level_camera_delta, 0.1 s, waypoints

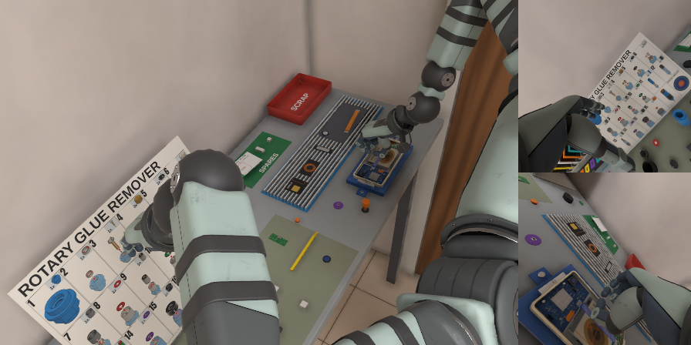R 192 831 848, -2 100 1, -83 -2 56, 0, tips 15 30 89, 16 48 90, 5 36 61, -8 34 55. L -197 554 390, 0 100 0, 84 0 -54, 81, tips 13 10 103, 18 -89 104, 3 -89 105, -11 -90 102. Base. Camera 879, -8 71 70, 99 11 0

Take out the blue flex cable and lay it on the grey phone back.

R503503490500501500502t500500501i500500501m501500501r500500499 L500500501500500500500 B499500500
